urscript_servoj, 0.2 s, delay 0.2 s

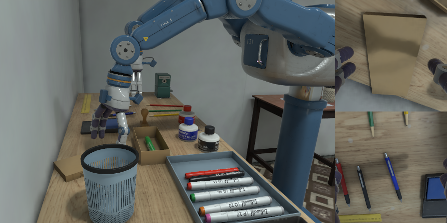R joints 129 -17 75 12 -53 -82, 623 -98 95, 0 -1 -100, 3 100 -1, 126, tips 0 -75 146, 12 74 147, -12 74 147. L joints 112 3 51 -5 -48 -63, 738 265 53, 19 6 -98, -44 90 -3, 95, tips 0 57 145, 12 -56 147, -12 -55 147. Torso joints 671. Camera 749 893 330, -25 -92 -30, -97 25 4
servoj([2.2550, -0.3033, 1.3029, 0.2155, -0.9198, -1.4355]) # right
rq_move(0) # right
set_thumb([0.000, -0.075, 0.146]) # right
set_index([0.012, 0.074, 0.147]) # right
set_middle([-0.012, 0.074, 0.147]) # right
servoj([1.9549, 0.0466, 0.8951, -0.0959, -0.8444, -1.0965]) # left
rq_move(62) # left
set_thumb([0.000, 0.057, 0.145]) # left
set_index([0.012, -0.056, 0.147]) # left
set_middle([-0.012, -0.055, 0.147]) # left
set_torso([0.671])

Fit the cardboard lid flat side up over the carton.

servoj([1.8972, 0.0477, 0.8749, -0.0906, -0.8016, -1.0986]) # left
rq_move(61) # left
set_middle([-0.012, -0.056, 0.147]) # left
